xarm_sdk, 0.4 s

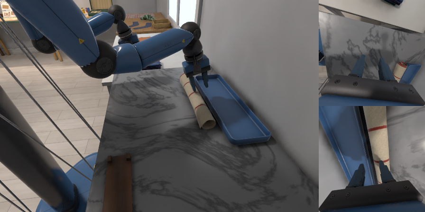R 617 -188 76, 27 -10 -96, -89 35 -29, 42. L 468 140 107, 27 -11 -96, 89 -35 30, 40. Base. Camera 188 -635 446, 36 70 -62, 88 -48 -3
right.set_servo_cartesian([616.6, -187.7, 76.1, -163.3, 0.1, -111.6])
right.set_gripper_position(381)
left.set_servo_cartesian([468.4, 140.4, 107.1, 162.8, 0.1, 68.6])
left.set_gripper_position(364)
base.move(0.0, 0.0, 0.0)

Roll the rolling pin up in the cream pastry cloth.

right.set_servo_cartesian([579.7, -173.0, 76.8, -163.0, 0.1, -111.6])
right.set_gripper_position(640)
left.set_servo_cartesian([467.6, 140.3, 107.8, 162.7, 0.1, 68.5])
